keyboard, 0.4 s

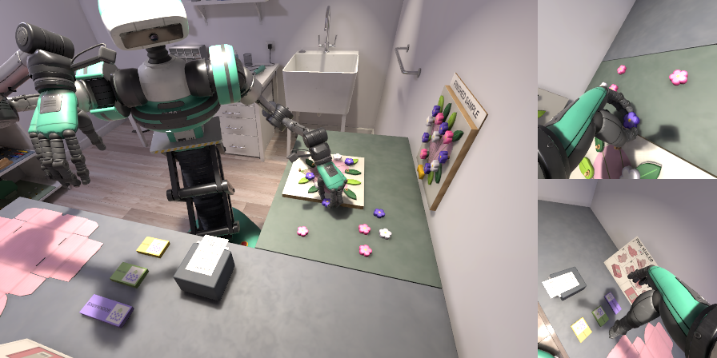R -380 277 408, 0 100 0, 19 0 -98, 96, tips 15 -12 123, 21 106 124, 4 106 125, -13 107 122, -28 104 102. L 160 628 602, -1 100 -1, -51 0 86, 28, tips 15 -24 124, 24 -67 125, 6 -68 125, -10 -41 59, -21 -40 54. Base. Camera 667, -4 65 76, 100 7 0

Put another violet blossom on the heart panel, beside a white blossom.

L> d22 r20 w44 q9 x15 thumb 0 -3 0 index -1 3 0 middle -1 3 0 ring 0 0 -1 little 0 -1 -2
